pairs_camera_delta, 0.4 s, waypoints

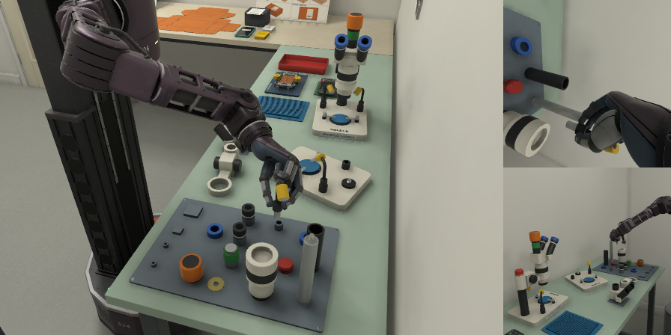R 48 61 705, -12 93 -35, 99 8 -11, 12, tips 13 25 104, 20 50 105, 5 50 105, -8 36 47, -18 35 43. Base. Camera 651, 0 -81 -59

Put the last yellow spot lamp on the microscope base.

position x=+85 y=-65 z=+103 rotation rx=-0.4 ry=-12.8 rz=-9.1 grip=-12 thumb thumb_x=+1 thumb_y=+11 thumb_z=-3 index index_x=-1 index_y=-5 index_z=-2 middle middle_x=+0 middle_y=-6 middle_z=-2 ring ring_x=+0 ring_y=-1 ring_z=+0 little little_x=+0 little_y=+0 little_z=+0 | base forward=+0 left=+0 turn_left=+0.0
